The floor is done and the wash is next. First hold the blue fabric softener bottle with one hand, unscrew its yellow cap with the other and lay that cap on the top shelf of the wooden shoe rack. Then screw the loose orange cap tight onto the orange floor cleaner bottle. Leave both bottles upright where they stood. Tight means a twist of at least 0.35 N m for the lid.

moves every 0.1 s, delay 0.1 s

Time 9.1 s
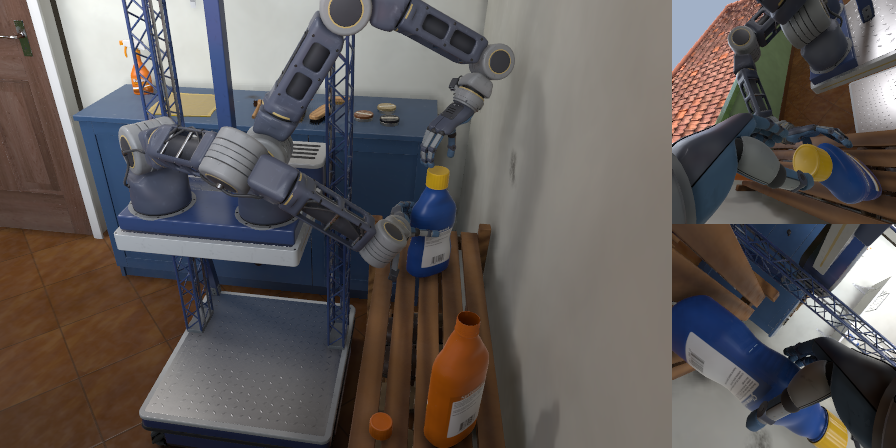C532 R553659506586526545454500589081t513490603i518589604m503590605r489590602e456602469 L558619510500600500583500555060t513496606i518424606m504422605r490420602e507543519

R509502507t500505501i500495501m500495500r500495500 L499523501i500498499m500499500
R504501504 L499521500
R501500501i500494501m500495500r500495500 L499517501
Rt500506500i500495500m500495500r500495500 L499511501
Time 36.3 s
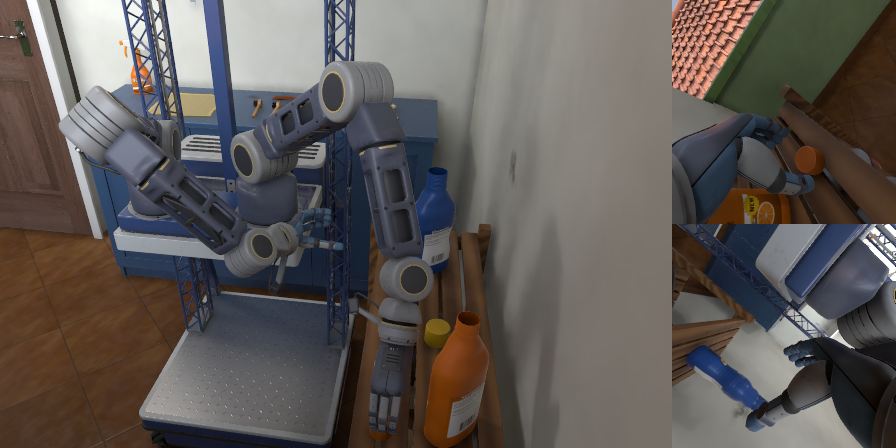C532 R501649480594522526473500596081t513490603i518589604m504590605r490590602e407580455 L521679394500600500525500597060t513497604i518424605m503424605r489424602e511570466

L500519502i500501500m500501500e512515498
L499514501e510512498
L500509500e507509499
L500506501e505507500
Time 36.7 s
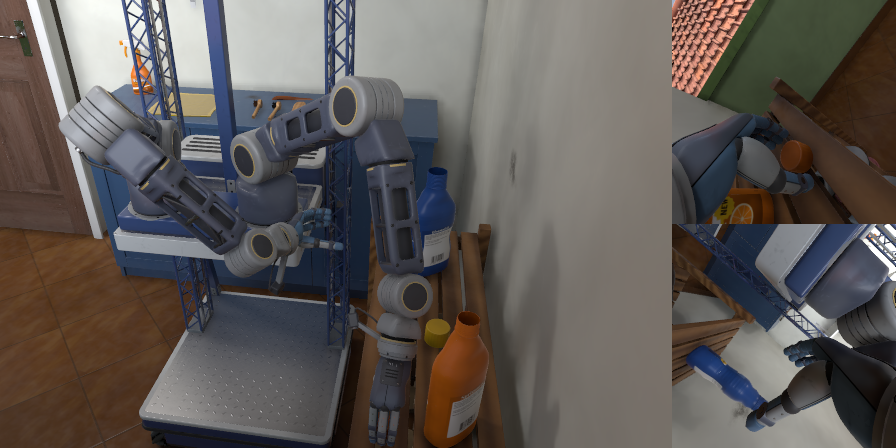C532 R501649480594522526473500596081t513490603i518589604m504590605r490590602e407579455 L521687394500600500525500597058t513496604i518425605m503425605r489425602e516576465

L500502501e502503500
Le500501499
hold
Lt500494500i500505500m500505500r500505500
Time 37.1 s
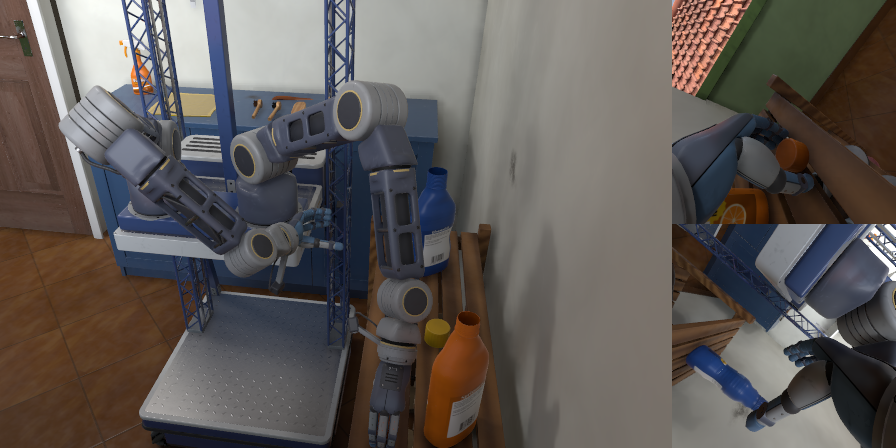C532 R501649480594522526473500596081t513490603i518589604m504590605r490590602e407580455 L521689394500600500525500597058t513496604i518425605m503425605r489425602e517578465

hold
Lt500494500i500505500m500505500r500505500
Lt500495500i500505500m500505500r500505500
Lt500495500i500505500m500505500r500505500
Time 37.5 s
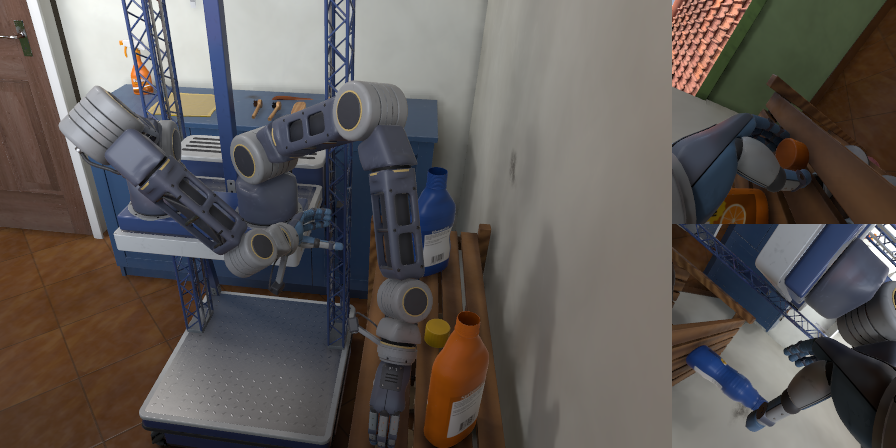C532 R501649480594522526473500596081t513490603i518589604m504590605r490590602e407580455 L521689394500600500525500597047t513490604i518430605m503430605r489430602e517578465

Li500505500m500505500r500505500
Lt500496500i500505500m500505500r500505500
Lt500496500i500505500m500505500r500505500
Li500505500m500505500r500505500
